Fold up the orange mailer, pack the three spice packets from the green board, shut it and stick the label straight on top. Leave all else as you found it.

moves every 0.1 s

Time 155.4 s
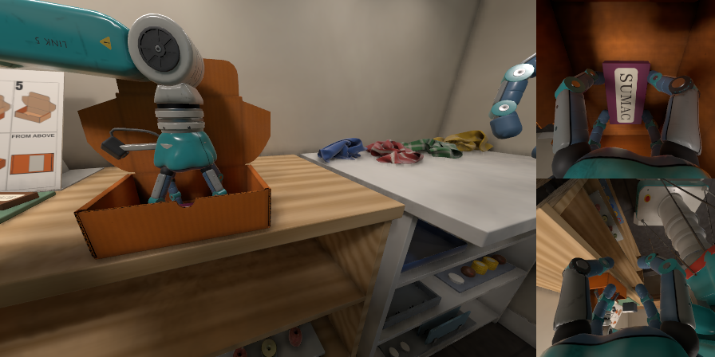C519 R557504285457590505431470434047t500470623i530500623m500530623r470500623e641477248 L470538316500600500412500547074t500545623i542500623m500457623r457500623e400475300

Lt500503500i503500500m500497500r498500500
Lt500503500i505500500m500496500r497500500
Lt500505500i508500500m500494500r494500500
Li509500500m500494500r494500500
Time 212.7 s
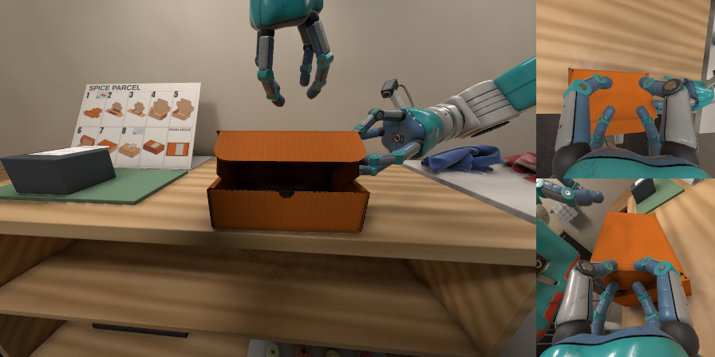C519 R533514321405529486525594523035t500476623i524500623m500524623r476500623e615456277 L509493324517590541564458565052t500533623i533500623m500468624r468500623e439412278

L491506473485502512500e505503502
L493504473485503510500e504503502
L495502476487503508500e504503502
L497500480489503506500e503502502
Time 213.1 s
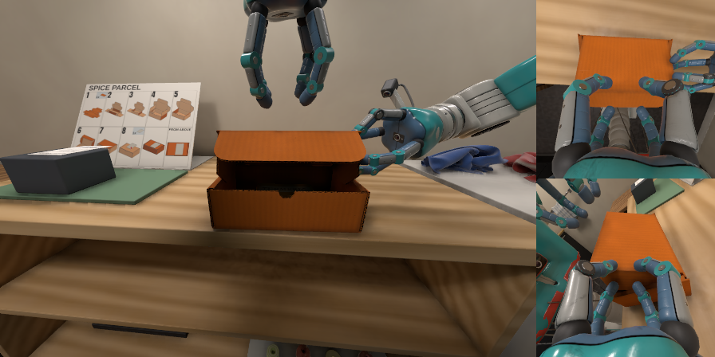C519 R533513321405529486525594523034t500476623i524500623m500524623r476500623e615456277 L505495313504598520571483568052t500533623i533500623m500468624r468500623e440413279

L498499484492503504500e502501502
L499498490495502502500e501501501
Le501501500
L500498499499500500500
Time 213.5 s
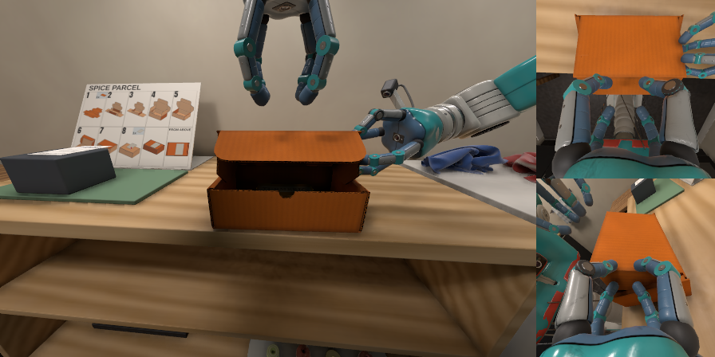C519 R533513321405529486525594523034t500476623i524500623m500524623r476500623e615456277 L505495308501599511574492567052t500533623i533500623m500468624r468500623e441413280

L500498499
hold
Rt500499500i502500500m500502500r498500500 Lt500501500i501500500m500499500r499500500
Rt500490500i510500500m500510500r490500500 L499508501t500504500i504500500m500496500r496500500
